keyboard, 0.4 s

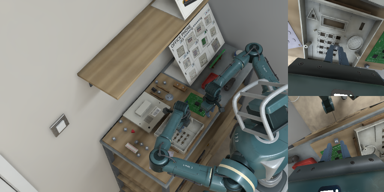R 239 1571 956, 1 100 -1, -73 0 -68, 27. L 79 1578 866, 1 100 1, 60 -2 80, 17. Base. Camera 1639, -6 82 57, 100 8 0

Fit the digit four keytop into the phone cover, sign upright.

R> f2 L> f10 w2 x5
